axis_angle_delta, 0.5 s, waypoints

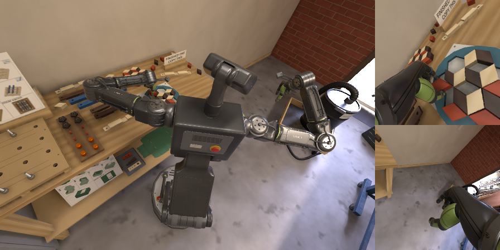R 330 -433 280, 0 1 -100, 96 -27 0, 29, tips 15 16 124, 15 77 126, 7 43 74, -10 40 66, -22 39 59. L 443 322 70, 1 0 -100, -96 -28 -1, 17, tips 16 -24 124, 16 -68 125, 7 -45 63, -10 -43 56, -22 -42 50. Base. Camera -446 132 889, 61 -7 -79, 6 -99 14

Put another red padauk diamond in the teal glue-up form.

right position: 0.0 0.0 0.0; rotation: -0.16 -0.98 -0.12 0.2; gripper: 2.9; thumb: 0.0 0.1 0.0; index: 0.0 0.0 0.0; middle: 0.0 0.0 0.0; ring: 0.0 0.0 0.0; little: 0.0 0.0 -0.1
left position: 0.2 0.1 -1.4; rotation: 0.81 0.14 -0.56 0.1; gripper: 0.2; thumb: 0.0 -1.2 -0.3; index: 0.1 1.1 -0.2; middle: 0.0 0.0 0.0; ring: 0.1 0.1 0.1; little: 0.1 0.1 0.1
base: 0.0 0.0 0.0
